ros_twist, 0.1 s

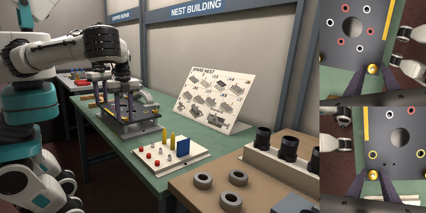R 380 -222 74, 0 0 -100, 99 -11 0, 41. L 361 86 75, 0 0 -100, -91 -40 0, 44. Base. Camera 98 -1013 384, 48 83 -30, 87 -50 0

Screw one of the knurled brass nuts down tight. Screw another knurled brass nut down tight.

right_twist: {linear: {x: 0.000, y: 0.000, z: 0.000}, angular: {x: 0.00, y: 0.00, z: 0.00}}
right_gripper: {position: 0.001}
left_twist: {linear: {x: 0.005, y: 0.000, z: -0.002}, angular: {x: 0.00, y: 0.00, z: 0.00}}
left_gripper: {position: 0.000}
cmd_vel: {linear: {x: 0.000, y: 0.000}, angular: {z: 0.00}}
